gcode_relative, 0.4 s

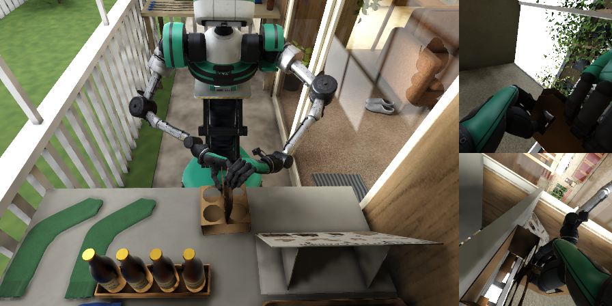R 597 -4 87, 98 7 -16, -6 100 5, 13, tips 14 33 124, 21 61 126, 4 61 126, -13 62 121, -27 69 109. L 653 15 181, 64 -67 -38, -2 47 -88, 14, tips 15 -32 125, 21 -60 126, 4 -62 126, -12 -61 122, -28 -63 109. Base. Camera 1132 -21 865, -67 4 -74, 3 100 3

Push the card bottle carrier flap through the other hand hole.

T1 G91 G1 X0.0 Y0.0 Z0.0 A0.0 B0.0 C0.0 S12.6
T1 M100 (ring) -0.1 1.5 -0.7
T2 G91 G1 X0.3 Y-2.1 Z0.1 A-13.3 B-0.3 C-0.4 S11.3
T2 M100 (thumb) -0.3 -1.2 -0.5
